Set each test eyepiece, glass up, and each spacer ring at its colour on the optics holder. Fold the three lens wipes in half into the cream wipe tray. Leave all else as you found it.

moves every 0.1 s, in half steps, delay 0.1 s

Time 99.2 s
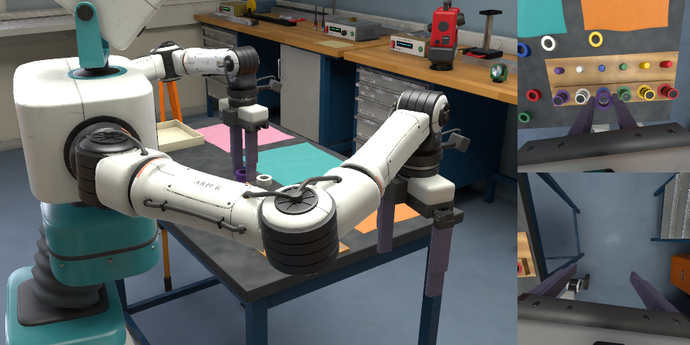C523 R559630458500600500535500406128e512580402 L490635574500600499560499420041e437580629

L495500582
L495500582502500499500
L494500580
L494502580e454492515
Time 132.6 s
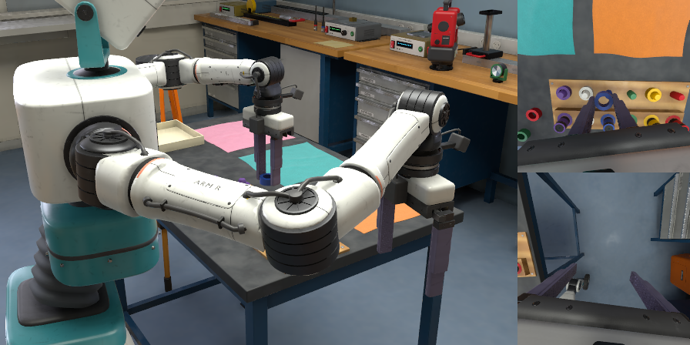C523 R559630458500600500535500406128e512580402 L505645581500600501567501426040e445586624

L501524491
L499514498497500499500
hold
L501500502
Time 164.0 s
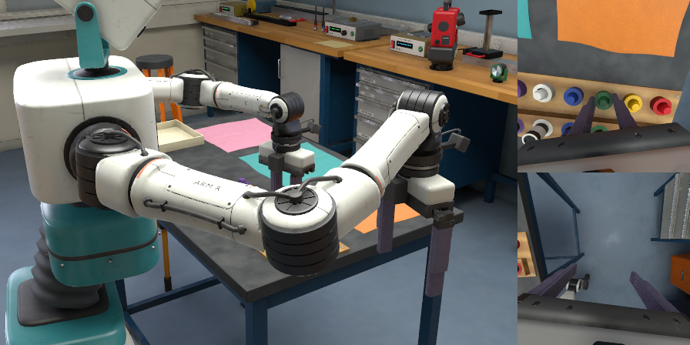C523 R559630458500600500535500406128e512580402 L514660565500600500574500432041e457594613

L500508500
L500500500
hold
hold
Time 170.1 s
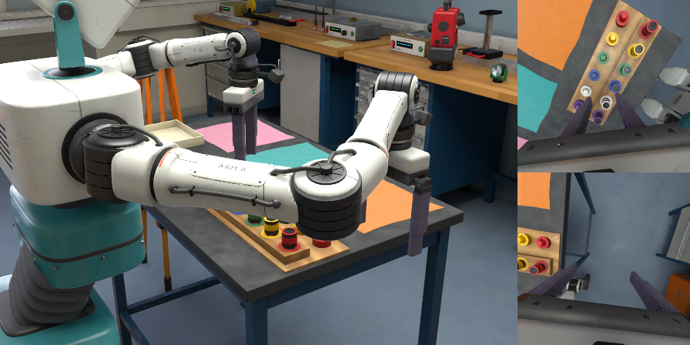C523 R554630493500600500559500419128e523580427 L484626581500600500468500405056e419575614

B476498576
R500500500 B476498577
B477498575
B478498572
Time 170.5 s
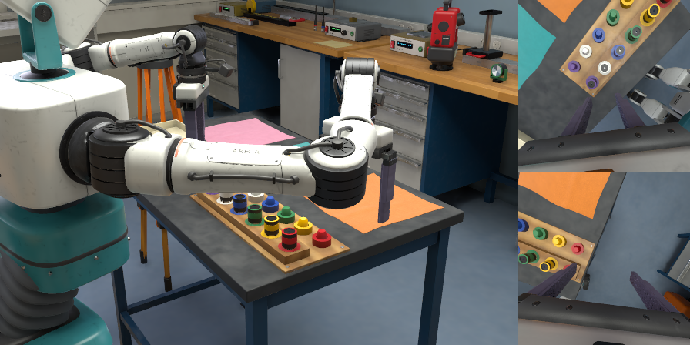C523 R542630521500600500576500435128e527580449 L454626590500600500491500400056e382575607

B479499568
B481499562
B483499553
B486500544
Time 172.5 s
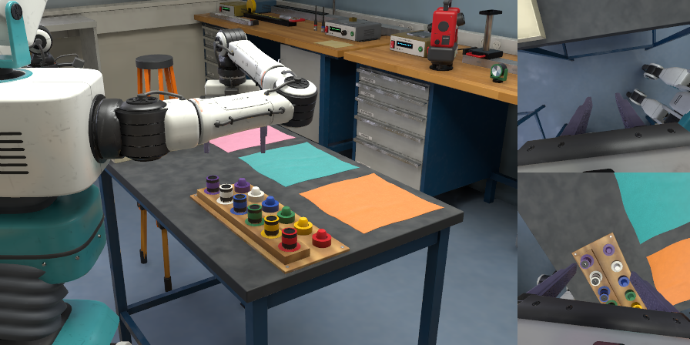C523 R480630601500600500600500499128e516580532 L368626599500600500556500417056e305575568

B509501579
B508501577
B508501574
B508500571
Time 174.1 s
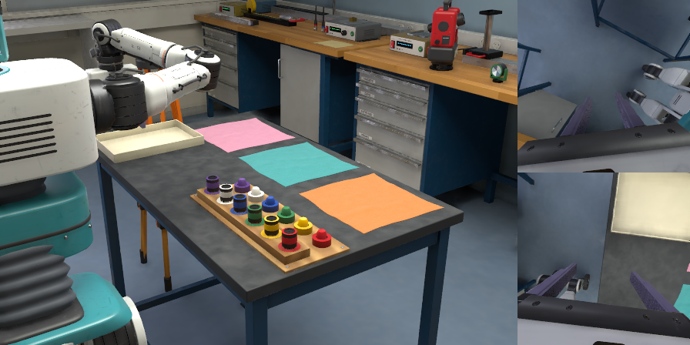C523 R401630642500600500586500551128e463580606 L306626583500600500591500459056e266574521

B542500500
B549500500
B555500500
B560500500
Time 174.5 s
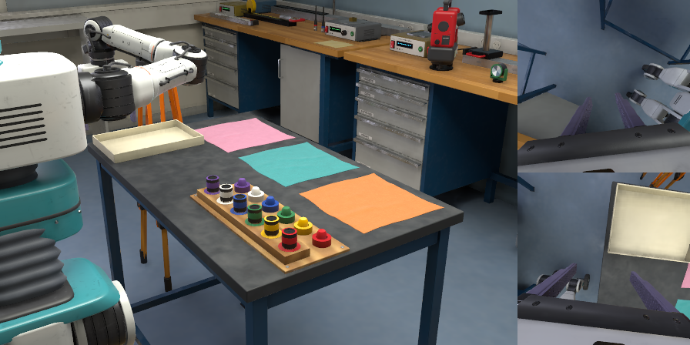C523 R390630661500600500586500551128e452580624 L295626601500600500591500459056e256574539

B564500500
B566500500
B567500500
B565500500
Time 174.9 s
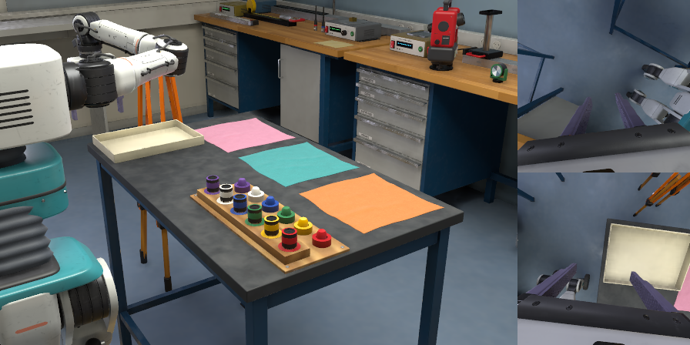C523 R375630686500600500586500551128e437580649 L280626626500600500591500459056e241574564

B562500500
B558500500
B552500499
R500500500 B545500499
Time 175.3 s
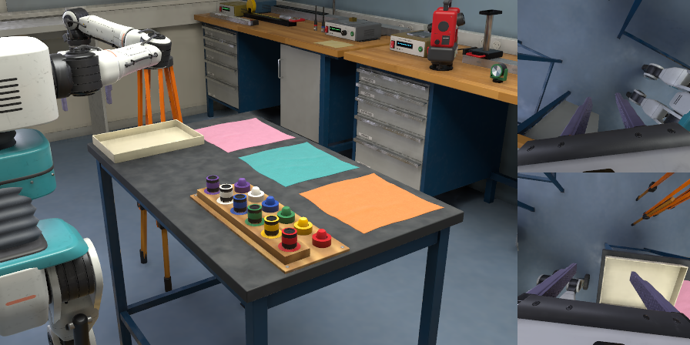C523 R361630708500600500586500551128e424580671 L267626649500600500591500459056e227575586

B537500500
B528500500
B518500500
B508500500
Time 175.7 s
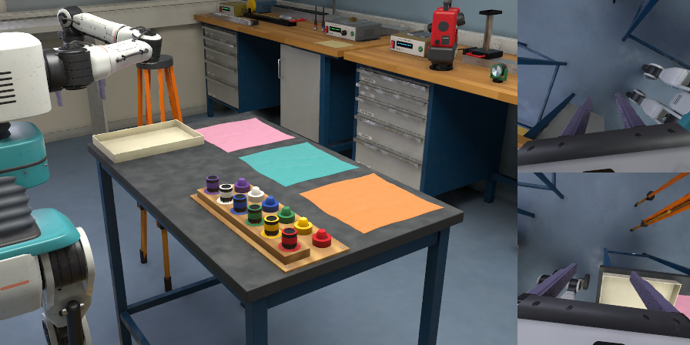C523 R355630720500600500586500551128e418580682 L260627660500600500591500459056e221575598

B502500497
B502500489
B505500478
B508500469
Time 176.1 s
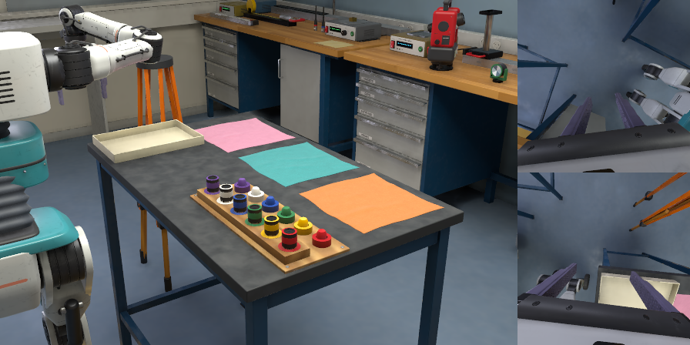C523 R359630720500600500588500548128e421580681 L262626663500600500590500456056e221575603

R503500501 L501500502 B510500460
B511499452
R502500499 L503500501 B513499445
B515499438
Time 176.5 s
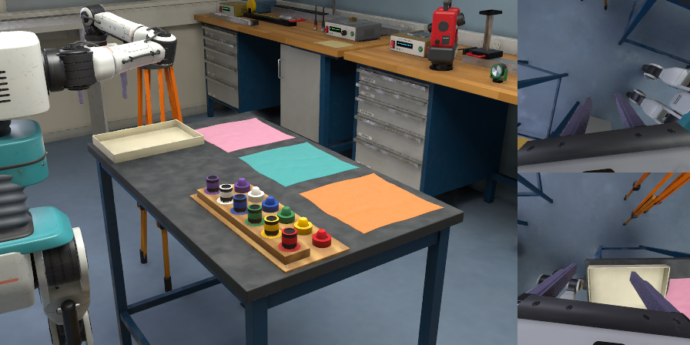C523 R379630720500600500594500535128e434580672 L275626678500600500583500444056e225574624

B516499432
B516499428
R502500499 B517499425
B518499422
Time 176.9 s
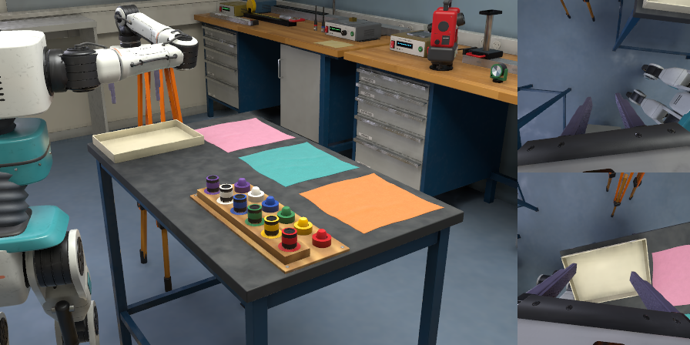C523 R407630715500600500599500513128e451580656 L297626696500600500568500427056e237574655

B518499421
B518499421
B518498422
B517498425
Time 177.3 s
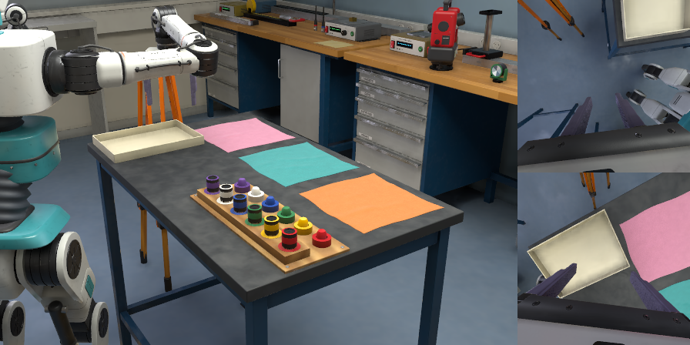C523 R437630701500600500599500489128e465580634 L326626711500600500548500412056e257574685

B516499429
B515500433
B514499439
B513499446
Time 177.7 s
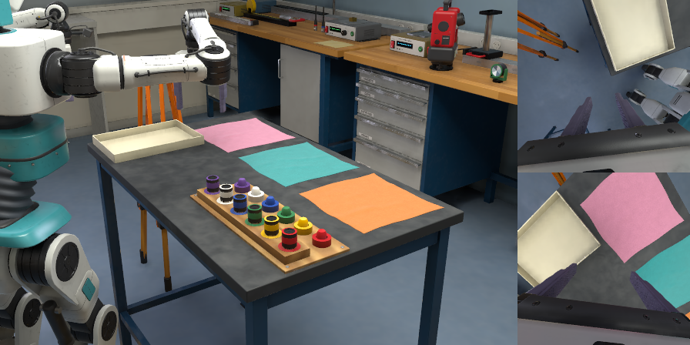C523 R459630685500600500595500469128e473580613 L352626717500600500529500404056e280574705

B511500453
R498500501 B509500461
B507500471
L498500501 B504500480
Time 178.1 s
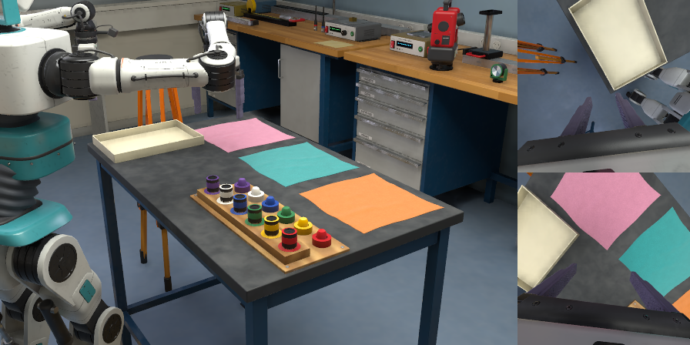C523 R471630673500600500590500457128e475580600 L368626718500600500517500401056e295574716

R499500503 B502500489
hold
hold
hold
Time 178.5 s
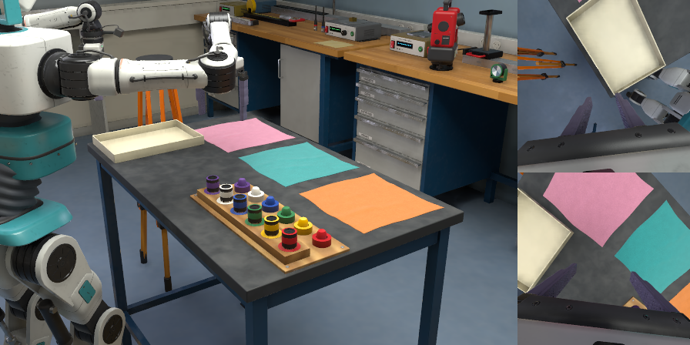C523 R472630671500600500590500456128e475580598 L370626718500600500515500401056e297574717

hold
R506504494500504500500
R513510489500508500500
R522516483500512500500
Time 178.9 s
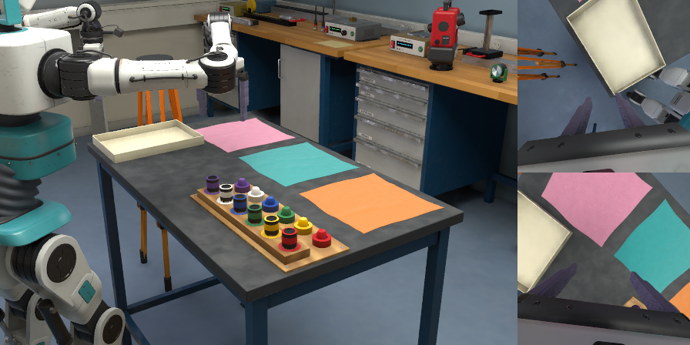C523 R473631670500600500588500453128e475580597 L370626718500600500515500401056e297575717

R530522476500516500500
R538528469500520500500
R543532465500524500500
R547532464500526500500
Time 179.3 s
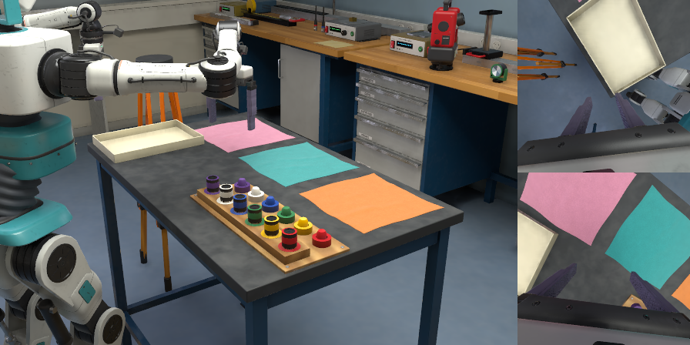C523 R481637664500600500580500440128e476582590 L370626718500600500515500401056e297575717

R547532464500526500500
R545532464500524500500
R545532464500524500500
R545532463500526500500
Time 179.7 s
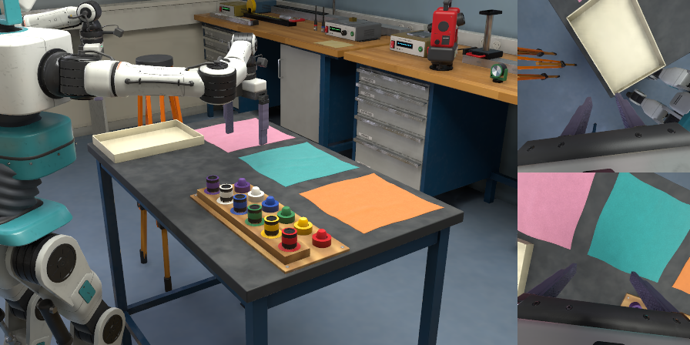C523 R492644656499600500567500426128e476583583 L370626718500600500515500401056e297575717

R545532463499524498500
R543536465499520498500
R540540468500516500500
R530542476500510500500
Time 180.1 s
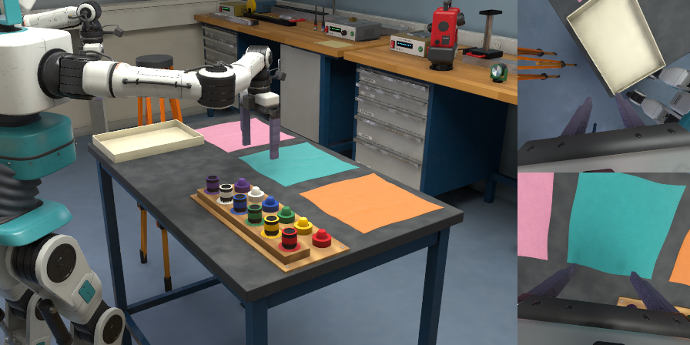C523 R500651649500600500556500417128e475584579 L370626718500600500515500401056e297575717

R520540485
R510532493
R504522499
R500512500
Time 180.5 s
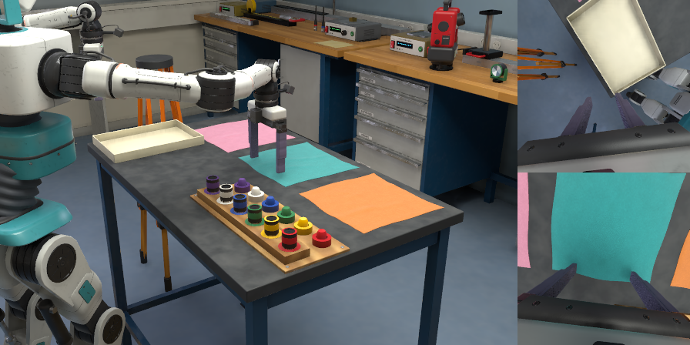C523 R504659646500600500553500415128e475586577 L370626718500600500515500401056e297575717

hold
hold
hold
R501502502
R501504502
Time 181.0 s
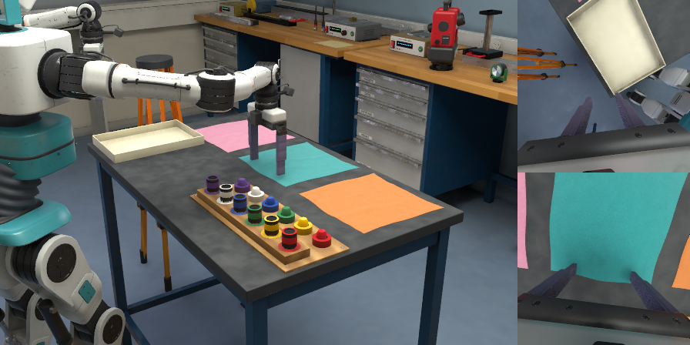C523 R504660646500600500553500415128e475586577 L370626718500600500515500401056e297575717

R500506500
R500506500
R500508500
R500508500
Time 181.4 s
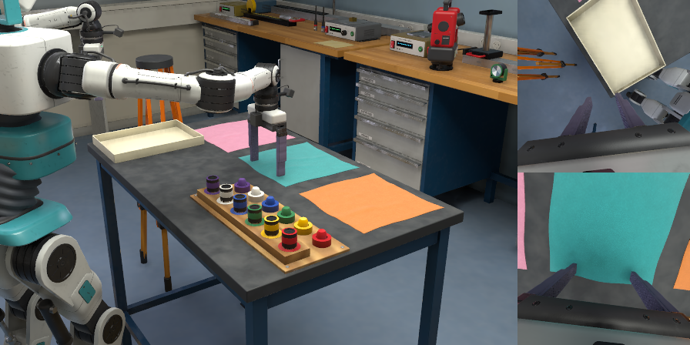C523 R504661646500600500553500415128e475586578 L370626718500600500515500401056e297575717

R499506498
R499506498
R500506500
R500508500
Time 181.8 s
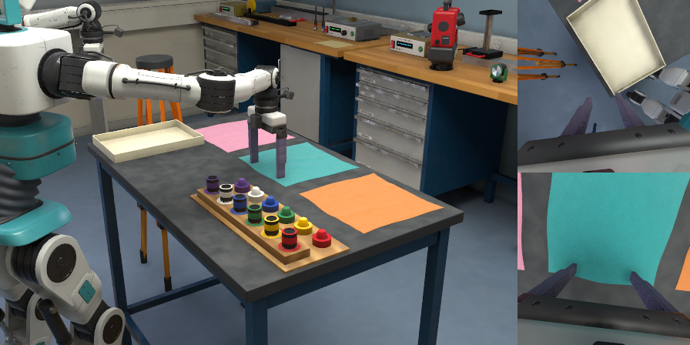C523 R504662646500600500553500415128e475586578 L370626718500600500515500401056e297574717

R500510500
R500500500
hold
hold
hold
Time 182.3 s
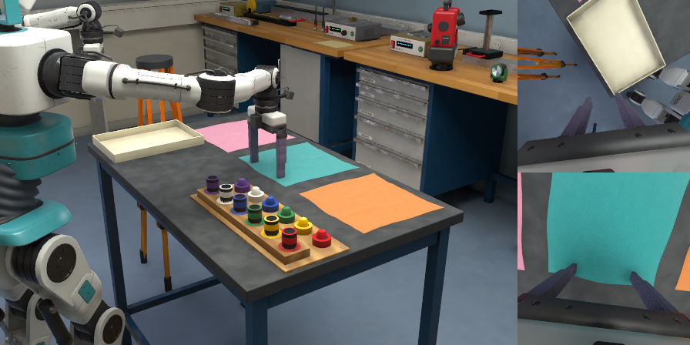C523 R504662646500600500553500415128e475586578 L370626718500600500515500401056e297575717

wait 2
R498502501
R492504502500504500500
R484504503500506500500
R472506505500510500500
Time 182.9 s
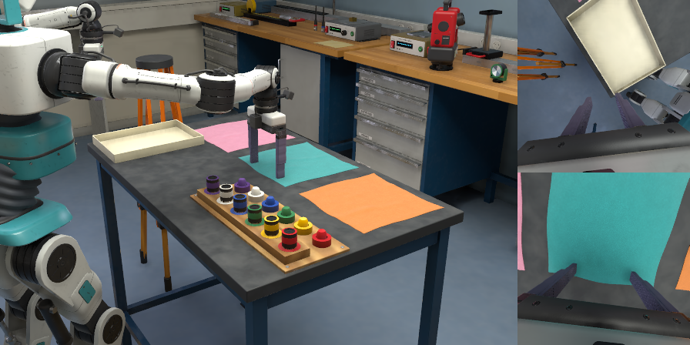C523 R503662646500600500551500414128e475586577 L370626718500600500515500401056e297574717

R464506505500514500500
R456506508501516502500
R454506508501516502500
R456508508499516503500
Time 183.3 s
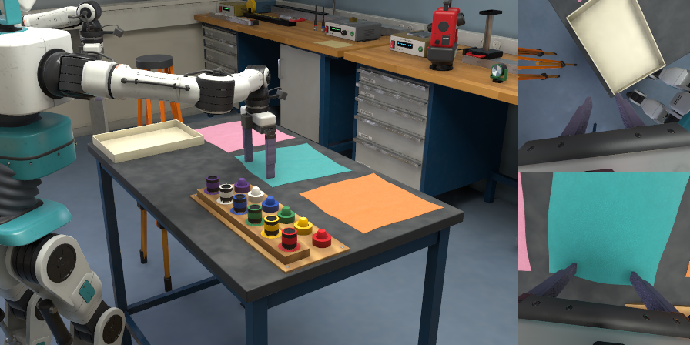C523 R496662647501600500542500409128e475586575 L370626718500600500515500401056e297575717

R456508506499516503500
R454506508501516502500
R454506508501514502500
R456506508499512503500
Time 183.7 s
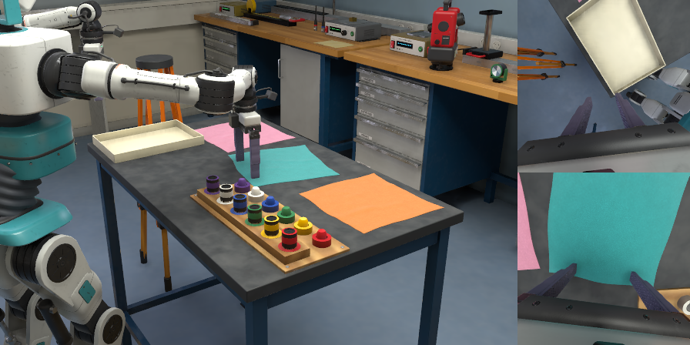C523 R488662649501600500530500405128e475586575 L370626718500600500515500401056e297575717

R460506507499510503500
R473506502
R487506500
hold
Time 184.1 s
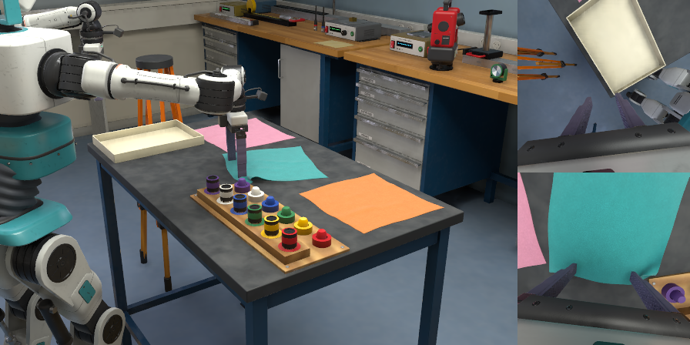C523 R482662650501600500525500403128e475587575 L370626718500600500515500401056e297575717

hold
R494506502
R491506505499500504500
R487506511
R483506518
